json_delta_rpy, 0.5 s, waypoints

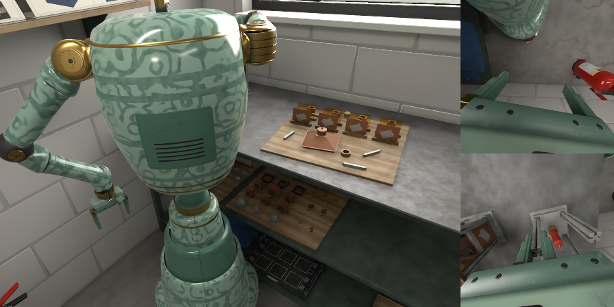R 563 -112 1021, -1 -1 -100, -70 72 0, 16. L 131 324 646, 0 1 -100, -56 83 0, 110. Base. Camera -825 -50 1497, 84 -9 -54, -14 -99 -6

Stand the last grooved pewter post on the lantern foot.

{"right": {"position": {"x": -0.4, "y": 0.5, "z": -9.2}, "rotation": {"roll": 0.1, "pitch": 0.1, "yaw": -0.5}, "grip": 0.00}, "left": {"position": {"x": -0.5, "y": 0.1, "z": -0.4}}, "base": {"forward": 0.1, "left": -0.1, "turn_left": 0.0}}
